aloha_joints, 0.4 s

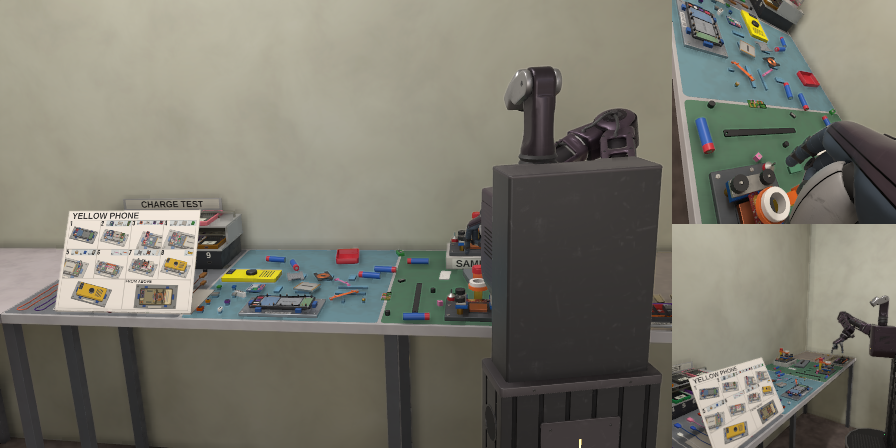R joints 117 27 -109 143 60 -69 101, 359 15 176, 0 3 -100, 91 42 1, 52, tips 12 -5 104, 12 83 105, 5 36 63, -8 34 55, -18 33 50. Torso joints 612. Base. Camera -1104 437 669, 96 -6 -26, -8 -100 -5
[2.044, 0.480, -1.894, 2.493, 1.053, -1.198, 1.759, 0.64, 0.012, -0.005, 0.104, 0.012, 0.083, 0.105, 0.005, 0.036, 0.063, -0.008, 0.034, 0.055, -0.018, 0.033, 0.050, 0.612, 0.000, 0.000, 0.000]

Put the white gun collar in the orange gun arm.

done
